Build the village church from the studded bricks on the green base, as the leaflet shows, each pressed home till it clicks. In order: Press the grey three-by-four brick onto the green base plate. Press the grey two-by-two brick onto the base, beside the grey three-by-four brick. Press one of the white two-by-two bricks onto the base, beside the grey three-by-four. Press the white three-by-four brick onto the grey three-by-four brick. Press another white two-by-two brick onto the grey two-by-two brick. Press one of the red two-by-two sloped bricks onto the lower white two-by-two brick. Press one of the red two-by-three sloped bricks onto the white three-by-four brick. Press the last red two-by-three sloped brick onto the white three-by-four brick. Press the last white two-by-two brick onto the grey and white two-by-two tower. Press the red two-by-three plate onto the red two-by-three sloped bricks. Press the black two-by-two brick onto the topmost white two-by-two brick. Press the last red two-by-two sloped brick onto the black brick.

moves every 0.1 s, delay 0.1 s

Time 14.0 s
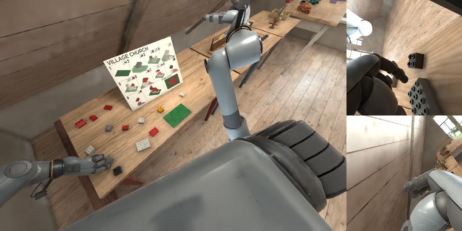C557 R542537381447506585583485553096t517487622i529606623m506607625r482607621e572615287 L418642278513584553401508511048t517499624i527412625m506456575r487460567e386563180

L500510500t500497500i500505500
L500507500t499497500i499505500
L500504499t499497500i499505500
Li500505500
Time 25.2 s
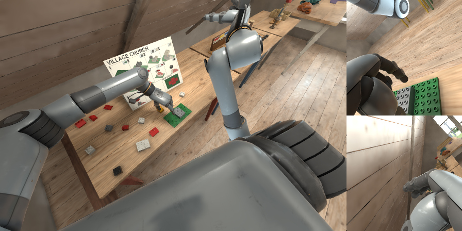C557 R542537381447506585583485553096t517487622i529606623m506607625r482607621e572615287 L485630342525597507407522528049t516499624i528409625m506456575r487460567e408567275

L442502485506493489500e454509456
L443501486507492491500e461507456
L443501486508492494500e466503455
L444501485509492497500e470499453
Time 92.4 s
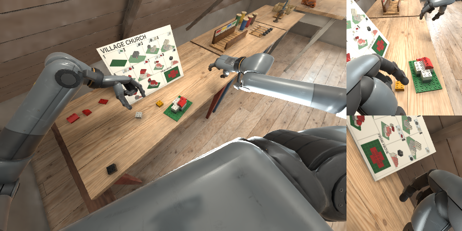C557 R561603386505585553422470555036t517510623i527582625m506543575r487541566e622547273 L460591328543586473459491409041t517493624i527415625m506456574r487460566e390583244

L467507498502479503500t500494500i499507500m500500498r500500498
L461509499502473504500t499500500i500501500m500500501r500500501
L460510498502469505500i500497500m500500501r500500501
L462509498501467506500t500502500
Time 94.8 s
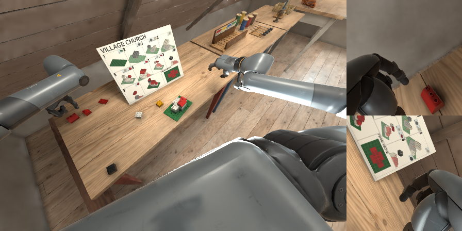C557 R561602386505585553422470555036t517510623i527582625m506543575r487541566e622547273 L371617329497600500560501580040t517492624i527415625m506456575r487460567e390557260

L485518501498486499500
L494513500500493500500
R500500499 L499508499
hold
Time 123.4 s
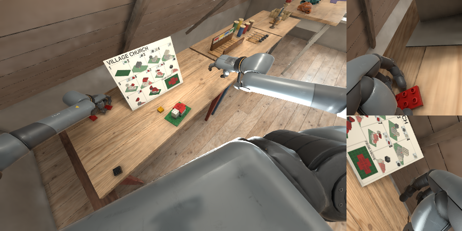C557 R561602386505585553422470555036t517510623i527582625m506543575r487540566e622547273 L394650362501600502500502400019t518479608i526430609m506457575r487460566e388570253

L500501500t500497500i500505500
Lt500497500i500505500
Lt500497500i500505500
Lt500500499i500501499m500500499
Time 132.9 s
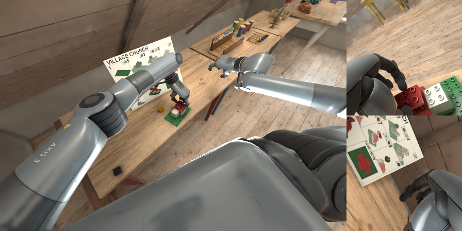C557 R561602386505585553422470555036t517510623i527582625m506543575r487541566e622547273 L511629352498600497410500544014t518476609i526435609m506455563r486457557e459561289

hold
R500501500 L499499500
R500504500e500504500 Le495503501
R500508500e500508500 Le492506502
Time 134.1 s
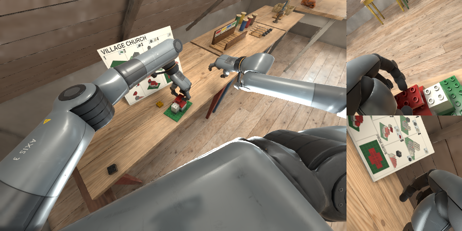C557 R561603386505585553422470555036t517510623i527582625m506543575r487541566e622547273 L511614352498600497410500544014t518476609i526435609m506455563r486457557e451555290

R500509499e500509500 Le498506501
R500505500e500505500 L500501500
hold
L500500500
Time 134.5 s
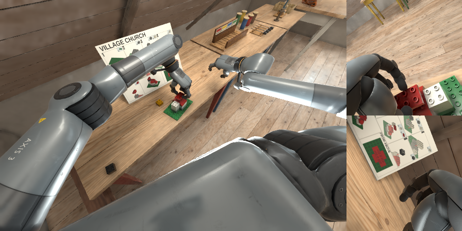C557 R561602386505585553422470555036t517510623i527582625m506543575r487541566e622547273 L510611352498600497410500544014t518476609i526435609m506455563r486457557e450554291

hold
hold
hold
L500505500500501500500
L501508500e507498500
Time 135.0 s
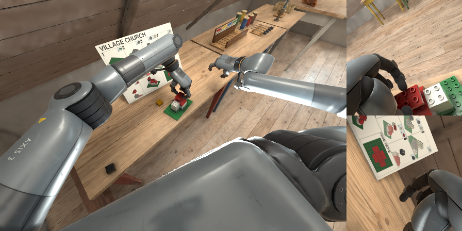C557 R561602386505585553422470555036t517510623i527582625m506543575r487541566e622547273 L510611352498600497410500544014t518476609i526435609m506455563r486457557e451554291

L501508500500502501500e509496499
L500506500e507497499
L500504499
L500502500
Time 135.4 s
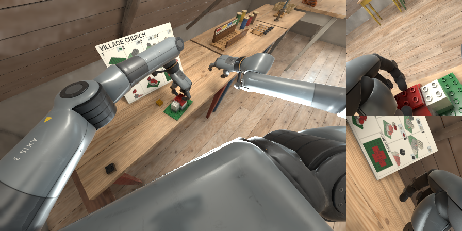C557 R561602386505585553422470555036t517510623i527582625m506543575r487541566e622547273 L511615352498600497411499546014t518476609i526435609m506455563r486457557e453553291

L500502500
L500502500
L500502500
hold
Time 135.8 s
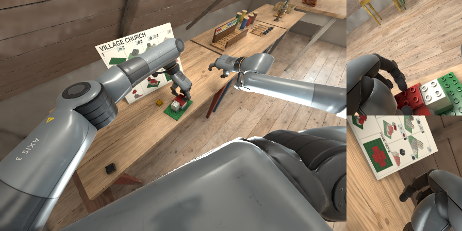C557 R561602386505585553422470555036t517510623i527582625m506543575r487540566e622547273 L511615353497600497411499546014t518476608i526434609m506455563r486457557e454554291

hold
L500504500500500499500t501490496i499511495m500500501
L499507501t502485494i499516492
L499510501
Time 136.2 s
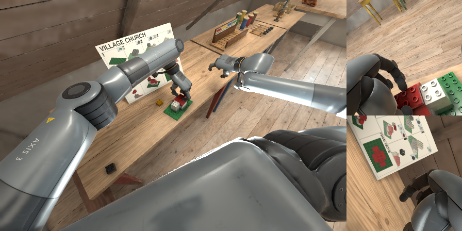C557 R561602386505585553422470555036t517510623i527582625m506543575r487541566e622547274 L511616353498600498411500546014t518476608i526434609m506455564r486457557e454554291

L500511500
L500512500m500500499
L500513500
hold
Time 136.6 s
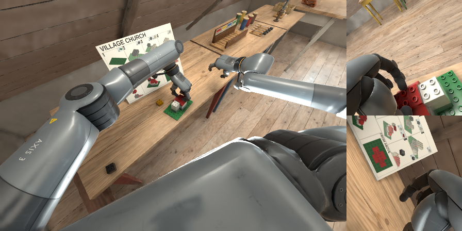C557 R561602386505585553422470555036t517510623i527582625m506543575r487541566e622547274 L511617353499600498411500546015t517476608i526434608m506455563r486457557e455555291

hold
hold
L500508500t500492498i499509497
L500504500t500500501i500501500
L500502500t500501500i500499500
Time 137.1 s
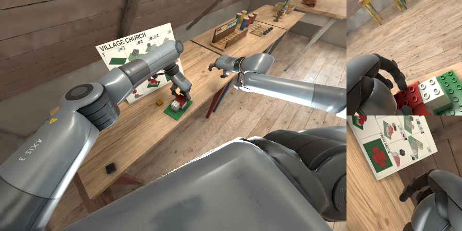C557 R561602386505585553422470555036t517510623i527582625m506543575r487541566e622547274 L511617353498600498411500546015t517476608i526434608m506455563r486457557e455555291

L500501500t500502500i500498500
L500500500t500503500i500497500
L501497500t500504500i500497500
L503493499500499499500t500508500i501491500m500501504r500501504
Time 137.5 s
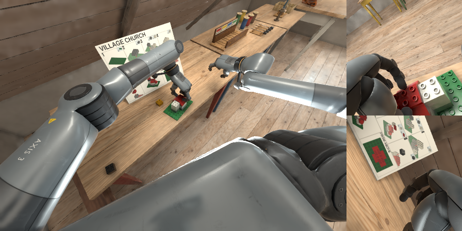C557 R561602386505585553422470555036t517510623i527582625m506543575r487541566e622547273 L511616353498600497411500546019t517479608i526431608m506455563r486457557e454555290

L506490497t500506500m500501507r500501505e494491501
L514493494501496497500m500501509r500501505e489489503
L520497492501494496500m500500506r500501505
L513502494m500499504r500501504
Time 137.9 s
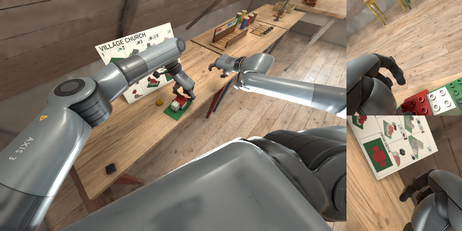C557 R561602386505585553422470555036t517510623i527582625m506543575r487540566e622547273 L517614351502600498409503541028t517485608i527423608m506457572r487459563e450552291

L504507498m500499502r500501504
L501511500m500500502
L500514500
L501516499i500500501
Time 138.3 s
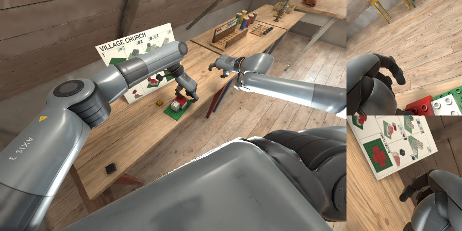C557 R561602386505585553422470555036t517510623i527582625m506543575r487541566e622547274 L518615351502600499409502540027t518483607i527423608m506456575r487460567e451553292

L501517499
L502518499t500503501
L502517499499500498500t500504502
hold
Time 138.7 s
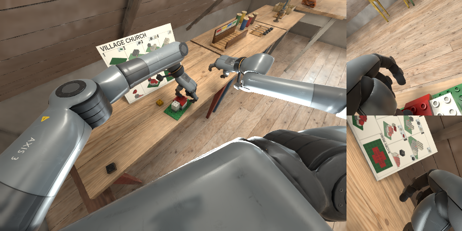C557 R561602386505585553422470555036t517510623i527582625m506543575r487541566e622547274 L518615351501600500408501540026t518482607i527423609m506456575r487460567e451553292

Lt499505502
hold
Lt499505502
L501517499
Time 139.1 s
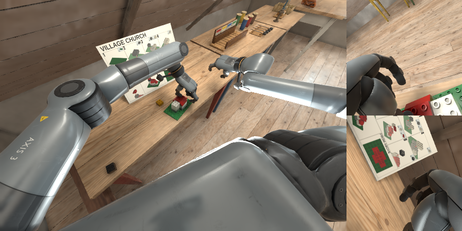C557 R561602387505585553422470555036t517510623i527582625m506543575r487541566e622547274 L518615351501600500408501540027t517484607i527423609m506456575r487460567e451553292

L501511499t499505502
L501505500
L500499500t500504502
L499493500
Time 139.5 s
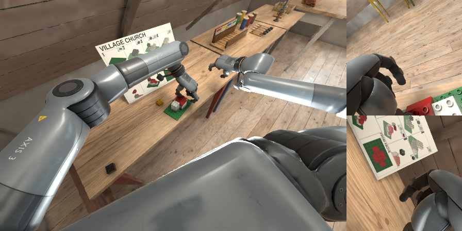C557 R561602386505585553422470555036t517510623i527582625m506543575r487541566e622547273 L518614350501600499409502540031t517487609i527423609m506456575r487460567e449552291

L498487501
R498499499 L499482500t500498499e496488500
L500478499t500497499e497481501
L500476500t500497499
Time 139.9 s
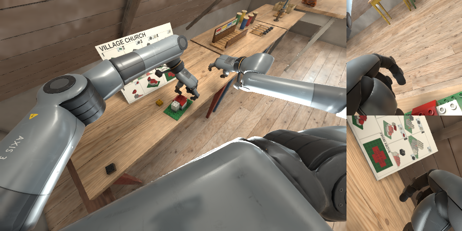C557 R561602386505585553422470555036t517510623i527582625m506543575r487540566e622547273 L518607350503600499409503540030t517486609i527423609m506456575r487460567e448547291

R501500500 L500485500t500498499
R501500500
L500500500
L500500500
hold
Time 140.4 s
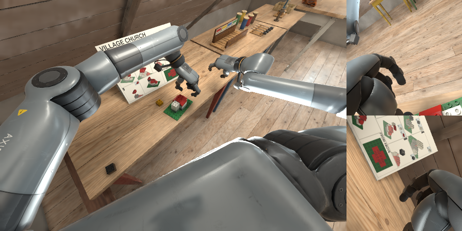C557 R561602386505585553422470555036t517510623i527582625m506543575r487540566e622547273 L518603350503600499409503540028t517484608i527423609m506456575r487460567e448545291

Lt500502503i500497505
Lt500508511i501488513
Lt500519515i502478514
Lt500525510i502477508
hold
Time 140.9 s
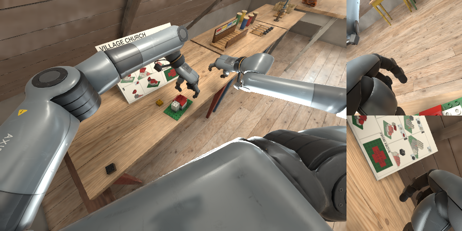C557 R561602386505585553422470555036t517510623i527582625m506543575r487540566e622547273 L518603350503600499409503540052t517498622i528404624m506456575r487460567e448545291

Lt500509499
Lt500503499i500499500
hold
hold
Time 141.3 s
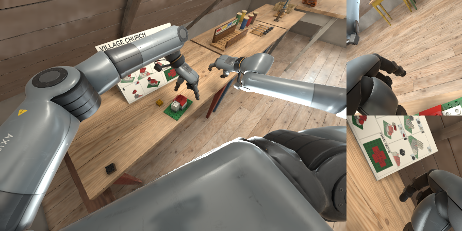C557 R561602386505585553422470555036t517510623i527582625m506543575r487540566e622547273 L518603350503600499409503540070t517512622i529395624m506456575r487460567e448545291

Lt500501500
hold
L496500496t500488502i499505501
L488501489500501498500t500488502i499510501
L477503480501502494500t500486501i499511501
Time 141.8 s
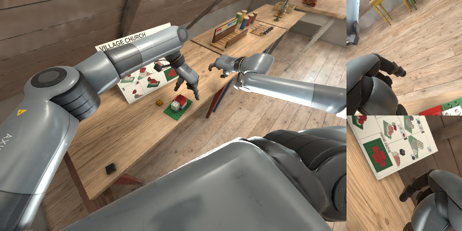C557 R561602386504585553422470555036t517510623i527582625m506543575r487541566e622547273 L517603349503600499409504541064t517508623i529398625m506456575r487460567e442546291

L466504469501503491500i499512500e437505488
L459505461501504489500i499512500e431507479
L457505458501505488500i499510500e433512471
L456505457501506487500t500498498i500504500e439515465
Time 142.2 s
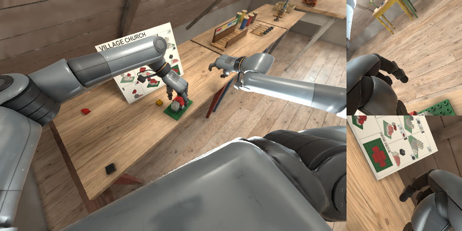C557 R561602386505585553422470555036t517510623i527582625m506543575r487540566e622547273 L503605335517599501412515545044t517496625i527414625m506456575r487460567e413549282

L456506457501506487500t500496500e445515460
L456506457502507488500t500494500i499507499m500500499r500500499e452516456
L456506458503507489500t500499500i500502500m500499500r500501500e458514453
L456506458504506490500t500498500r500500501e463506451
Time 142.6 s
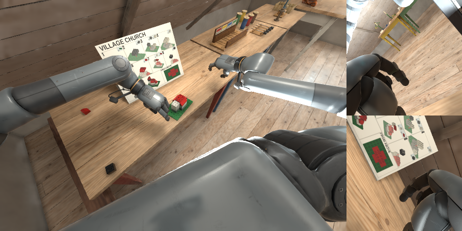C557 R561602386505585553422470555036t517510623i527582625m506543575r487541566e622547273 L484607316535594503421528554037t517492624i527420625m506456574r487460566e391555263

L457506457505506492500i500501500r500500501
L457505457507506494500t500490500i499510499m500500498r500499498
L457505457508506496500t500498500i500499500m500501500r500500499e477491444
L458505458509505498500e482484443
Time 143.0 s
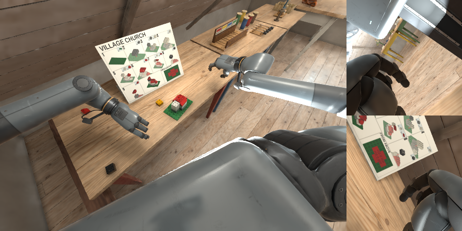C557 R561602386505585553422470555036t517510623i527582625m506543575r487540566e622547273 L465610297545589509429530563030t517487624i526425625m506456574r487459566e379554238

L458505458510504499500r500500501e487480440
L458507458509504499500e494478442
L458509458509504500500i500499500e500474443
L463513464508503500500e504477454
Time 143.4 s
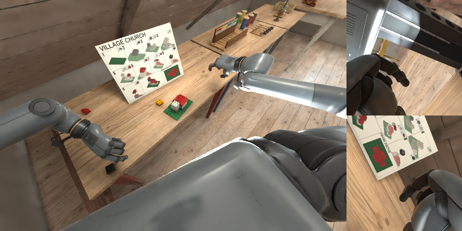C557 R561602386505585553422470555036t517510623i527582625m506543575r487541566e622547273 L447612279547586520433520571035t517489624i527419625m506457575r487460567e376544212

L472518472506502500500
L482519483504501500500
L491516493502501500500
L497511498501501501500
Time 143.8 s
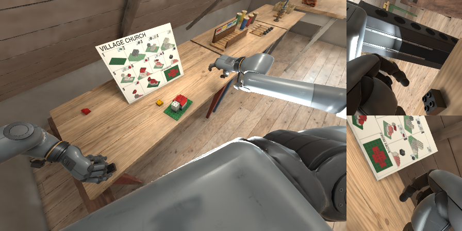C557 R561602386505585553422470555036t517510623i527582625m506543575r487541566e622547273 L436620269548584527434514574035t517489624i527419625m506457575r487459567e377540203

L500505500
hold
hold
hold
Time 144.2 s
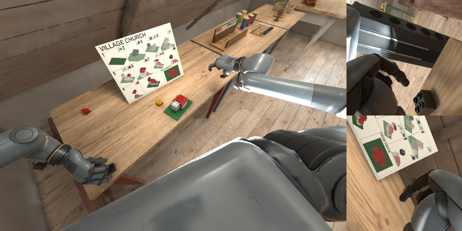C557 R561602386505585553422470555036t517510623i527582625m506543575r487540566e622547273 L436622269547584527435513575035t517489624i527419625m506457575r487459567e377541204

L500504501t500495500i500505500
L500508501
L499511501i500505500
L499511500t500497500i500505500
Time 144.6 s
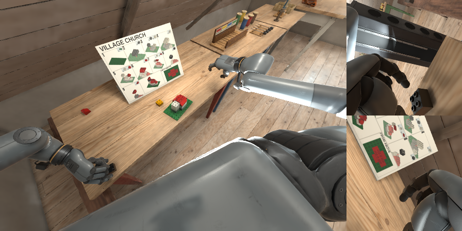C557 R561602386505585553422470555036t517510623i527582625m506543575r487540566e622547273 L436625269547584527435513575029t517485624i526423625m506457575r487459567e377543205

L500509500t500497500i500505500
L501507500t500496500i500505500
L500504500t500496500i500505500
Lt500496500i500505500
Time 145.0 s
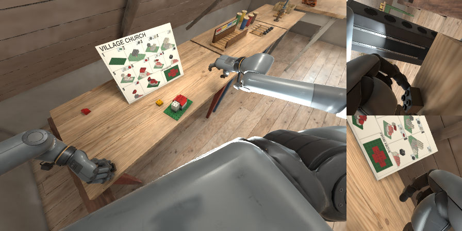C557 R561602386505585553422470555036t517510623i527582625m506543575r487541566e622547273 L436628269547584527435513575022t517481624i526429625m506457575r487459567e376545205

Lt500496500i500505500
Lt500495500i500505500
Lt500495500i500505500
Lt500495499i499505499
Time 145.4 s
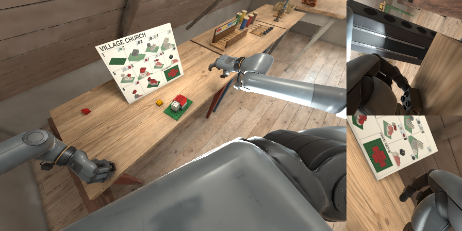C557 R561602386505585553422470555036t517510623i527582625m506543575r487541566e622547273 L436628269547584527435513575016t517478624i525434625m506457575r487459567e376545205

Lt501485496i499515495m500500498r500500498
Lt502476493i498523491m500500497r500500497
Lt503474492i498524489m500500497
Lt505473492i498526489m500500497r500500497
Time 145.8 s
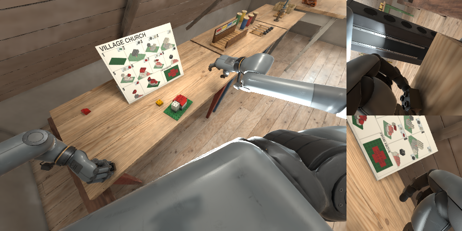C557 R561602386505585553422470555036t517510623i527582625m506543575r487540566e622547273 L436628269547584527435513575013t514476623i525435625m506457572r487459564e376545205

L500498500m500500497r500500497
L502489502t507473492m500500497r500500497
L505480505500499500500m500500497r500500497
L516475517500497500500
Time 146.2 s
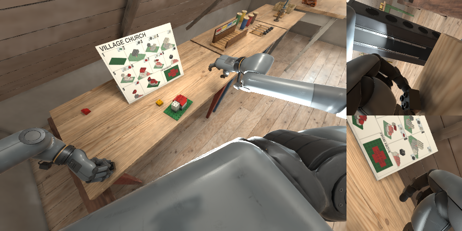C557 R561602386505585553422470555036t517510623i527582625m506543575r487540566e622547273 L437624270547584527434513574013t514476623i525436624m506456568r487459560e377543205

L529475530499495499500t508473492m500500497r500499497
L537480539499494499500e496513534
L539485543500493500500e498514540
L541488544500492500500m500499498r500499499e501517543
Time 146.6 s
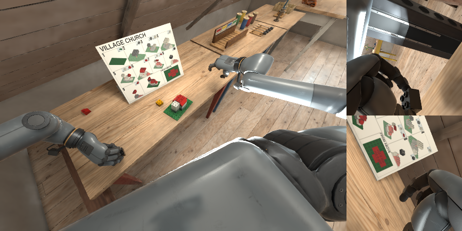C557 R561602386505585553422470555036t517510623i527582625m506543575r487540566e622547273 L452614286545584530428514568014t515476623i525436625m506456565r487458558e375548218

L542489543500492499500e504517544
L541488544500491499500e508512546
L541489544500491500500e512510547
L542490544500491500500e515506547
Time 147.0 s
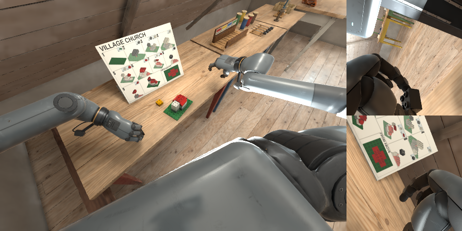C557 R561602386505585553422470555036t517510623i527582625m506543575r487541566e622547273 L470609305541585534420515559014t515476624i525436624m506455564r486458557e379554239

L542489544500491499500e518501546
L541489544500491499500
L541490544501491500500
L541492545501492500500e530496543
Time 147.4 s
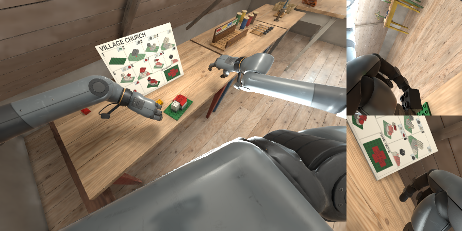C557 R561602386505585553422470555036t517510623i527582625m506543575r487540566e622547273 L488604325537585538414516548014t515476624i525436625m506455564r486458557e389554259

L540495543501493499500e533496540
L533505536501494500500
L524514526500496500500
L512516514
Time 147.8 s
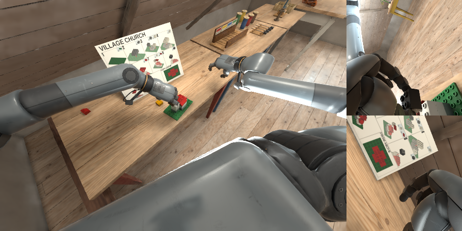C557 R561602386505585553422470555036t517510623i527582625m506543575r487541566e622547273 L503605341534585540410517541014t515476624i525436625m506455564r486458557e402554274

L502515505501499500500t508472492
L499509500
hold
hold
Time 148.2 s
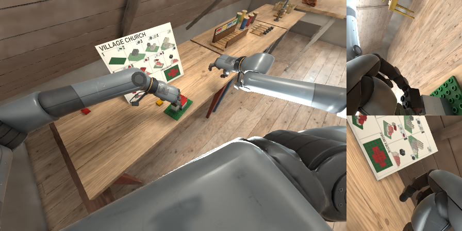C557 R561602386505585553422470555036t517510623i527582625m506543575r487541566e622547273 L504609342534584541410517540014t517476624i525436625m506455564r486458557e403557274

hold
L499501503502500500500
L499502504503500501500
L500502504503501501500
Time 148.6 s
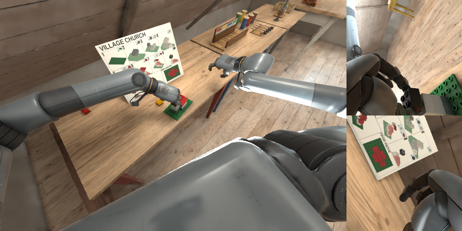C557 R561602386505585553422470555036t517510623i527582625m506543575r487541566e622547273 L503610343534584543410515540015t518477624i525436625m506455564r486458557e403557274

L501501503502501501500
hold
L500501501
L500502501t505472491
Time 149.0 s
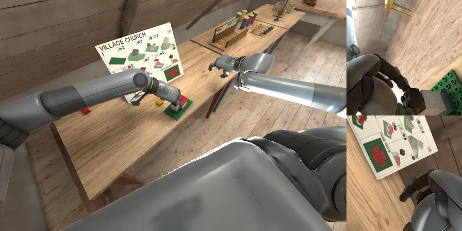C557 R561602386505585553422470555036t517510623i527582625m506543575r487540566e622547273 L504610344533583545410514541015t518477624i525436625m506455564r486458557e404557275

L500503500
L500502500
hold
hold
L500503500t506465486i497533484
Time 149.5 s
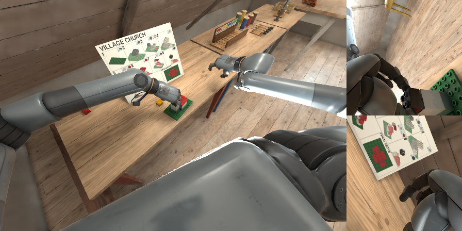C557 R561602386505585553422470555036t517510623i527582625m506543575r487541566e622547273 L504611344533583545410514541014t517476624i525436625m506455564r486458557e404557275

L500505500t507463485i497534483
L500507500t507463485i497535482
L500509500500501500500t508463485e501502500
L500510500
